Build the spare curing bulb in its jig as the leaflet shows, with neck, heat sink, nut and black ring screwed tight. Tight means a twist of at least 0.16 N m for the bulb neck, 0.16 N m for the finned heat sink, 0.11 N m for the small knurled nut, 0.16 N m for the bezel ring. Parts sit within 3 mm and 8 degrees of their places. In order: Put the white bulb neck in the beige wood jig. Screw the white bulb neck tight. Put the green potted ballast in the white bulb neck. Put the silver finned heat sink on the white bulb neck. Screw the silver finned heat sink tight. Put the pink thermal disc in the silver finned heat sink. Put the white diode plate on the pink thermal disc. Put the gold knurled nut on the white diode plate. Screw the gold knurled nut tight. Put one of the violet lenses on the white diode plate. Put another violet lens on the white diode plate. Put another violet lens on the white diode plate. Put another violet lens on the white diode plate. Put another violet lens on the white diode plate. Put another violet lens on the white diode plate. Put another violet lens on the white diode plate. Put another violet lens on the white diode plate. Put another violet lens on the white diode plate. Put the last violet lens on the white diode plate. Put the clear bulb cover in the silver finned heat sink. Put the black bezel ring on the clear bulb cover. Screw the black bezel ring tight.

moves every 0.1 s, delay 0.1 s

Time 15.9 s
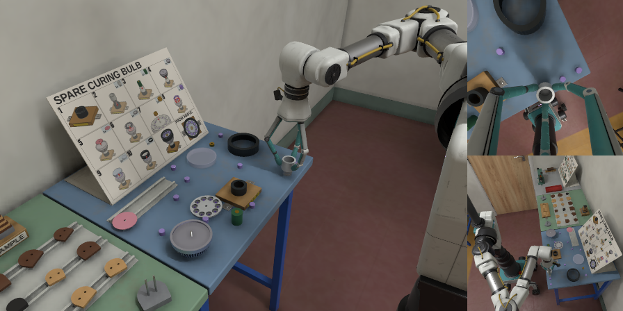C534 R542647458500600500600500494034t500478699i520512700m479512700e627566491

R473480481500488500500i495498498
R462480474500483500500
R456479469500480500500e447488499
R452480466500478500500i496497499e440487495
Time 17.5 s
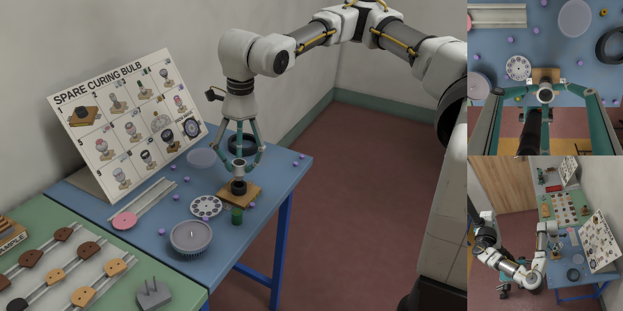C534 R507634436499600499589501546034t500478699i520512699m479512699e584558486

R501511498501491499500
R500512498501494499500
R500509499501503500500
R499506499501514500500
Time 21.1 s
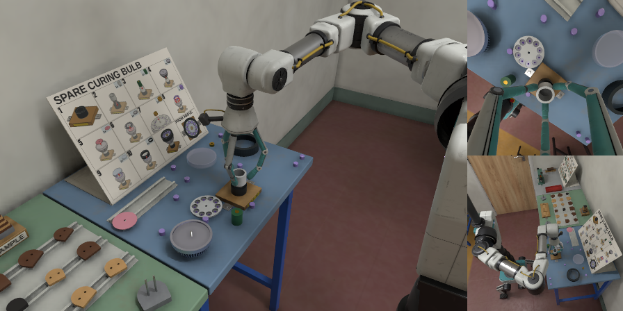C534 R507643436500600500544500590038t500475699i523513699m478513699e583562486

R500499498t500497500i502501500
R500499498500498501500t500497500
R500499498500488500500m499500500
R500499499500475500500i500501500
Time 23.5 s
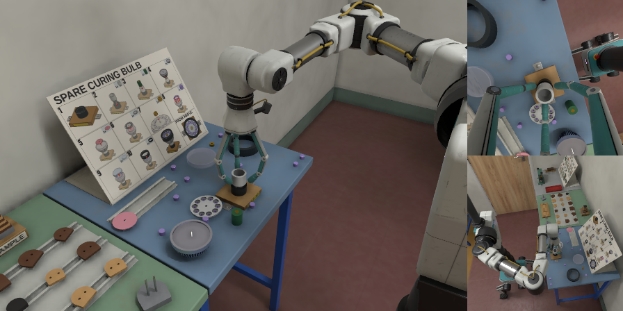C534 R507643436501600500532500405045t500471699i525515699m475514699e583562486

R500499498500429501500
R500499498500429500500t500503500i498499500m502499500e502500501
R500499499500430500500t500505500i497498500m504498500
R500499499500432500500t500505500i497498500
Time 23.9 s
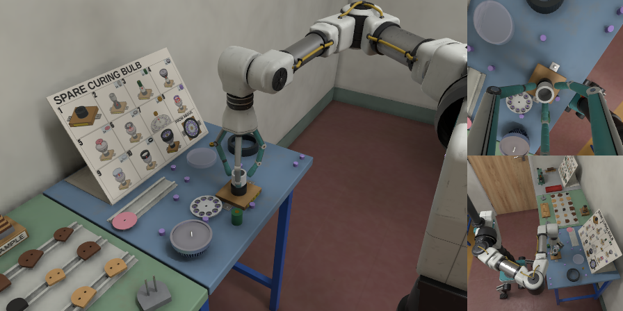C534 R507643436500600500592500462043t500473699i525514699m476514699e583562486

R501499498500441500500t500505500i497498500m504498500
R501499499500456500500t500505500i497498500m504498500e503499501
R501499499500484500500t500499500i496498500m504498500
R500499499500512500500m499500500
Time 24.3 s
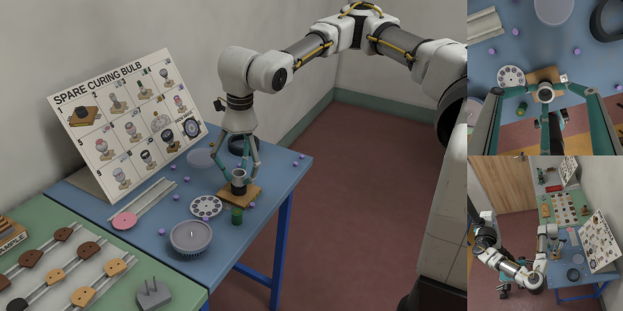C534 R507643436500600500596500526035t500477700i521512699m480512699e583562486

R501499498500540500500t500504499i499499500m503499499
R500499499500557500500t500509498i493497498m508495498
R500499498500567500500t500508498i494498498m507495498e502500501
R501499499501570500500i493498498
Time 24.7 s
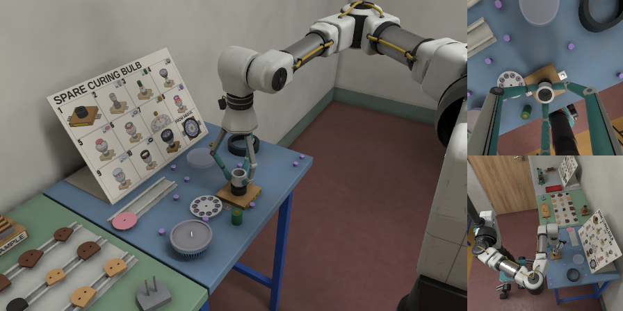C534 R507643436500600500598500481034t500477700i521511699m481512699e583563486

R501499499501571500500m505496498
R501499499500571500500e501501500
R501499498500571500500i493497498m507495498
R501499498500570500500m508495498
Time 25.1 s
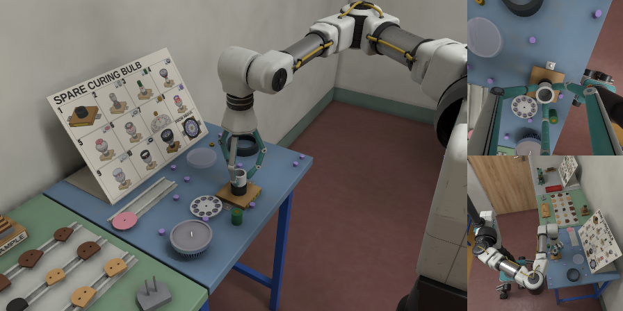C534 R507643436500600500550500414034t500477699i521511699m480512699e583562487

R501499498500570500500t500508498i492496498m509494497e501501500
R501499498500570500500
R501499499500571500500i492497498
R501499498500571500500e502500501
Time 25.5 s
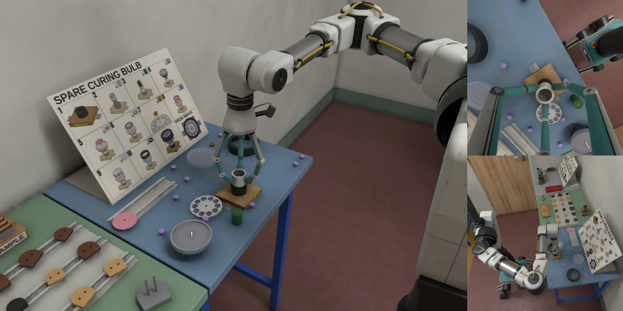C534 R507643436500600500459500409033t500477699i520511699m480512699e583563487

R500499498500571500500
R500499498500571500500
R500499498500571500500e502501501
R500499499500571500500
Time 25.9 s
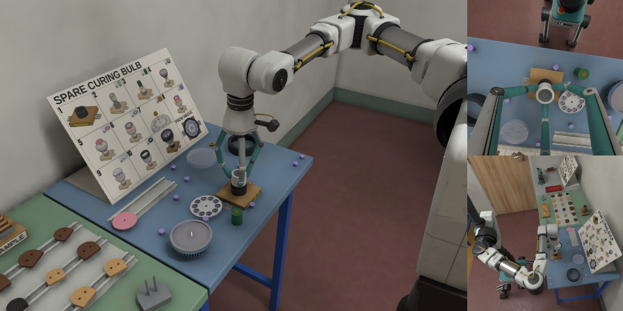C534 R507643436500600500408500461033t500477699i520511699m480512699e583563487

R500499498500571500500
R500499498500571500500e501501500
R500499498500570500500i493495498m509495498
R500499499500570500500
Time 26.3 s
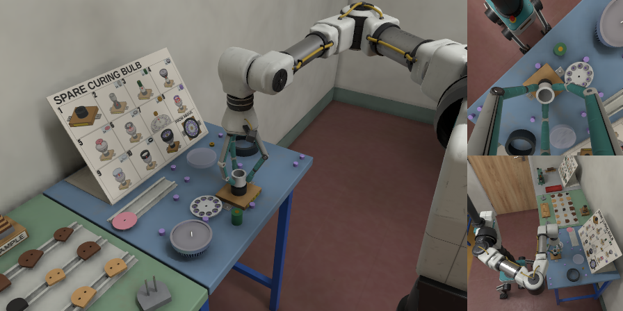C534 R507644436500600500415500553033t500478699i520511699m480512699e583563486

R500499499500571500500e504501502
R500499499500571500500
R500499499500571500500t500505499i494498499m507495498
R500499498500569500500t500504500i495499499m505497499e501501500
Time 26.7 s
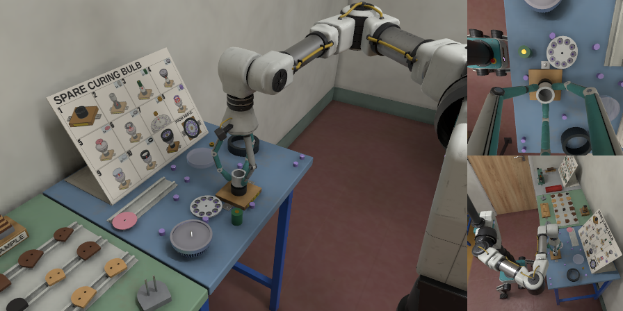C534 R507644436500600500473500596033t500478699i521511699m481513699e583563487

R500499499500559500500t500501500i498499500m502499500
R501499499500546500500t500499500i501500500m499500500
R501499499500527500500m499500500
R501499499501513500500t500498500i501501500m498500500
